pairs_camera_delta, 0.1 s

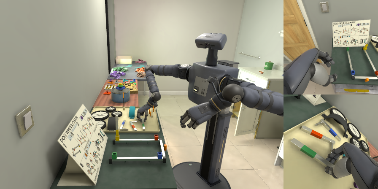R 6 205 1478, -1 94 34, -100 1 -8, 12, tips 14 31 125, 24 58 126, 6 58 126, -10 40 66, -21 39 60. L 203 124 815, -20 65 73, 93 -12 36, 28, tips 15 -25 125, 24 -69 126, 6 -68 125, -10 -40 66, -21 -39 59. Base. Camera 1523, 1 -94 -35

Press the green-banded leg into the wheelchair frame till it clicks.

R: position x=-1 y=+1 z=+1 rotation rx=+0.1 ry=+0.0 rz=+0.1 grip=-12 thumb thumb_x=+1 thumb_y=+17 thumb_z=-5 index index_x=-1 index_y=-4 index_z=-3 middle middle_x=+0 middle_y=-7 middle_z=-3 ring ring_x=+0 ring_y=+0 ring_z=-3 little little_x=+0 little_y=+0 little_z=-2 | L: position x=-1 y=+0 z=+0 grip=+1 thumb thumb_x=+0 thumb_y=+0 thumb_z=+0 index index_x=+0 index_y=+0 index_z=+0 middle middle_x=+0 middle_y=+0 middle_z=+0 ring ring_x=+0 ring_y=+0 ring_z=-1 little little_x=+0 little_y=+0 little_z=+0 | base forward=+0 left=+0 turn_left=+0.0
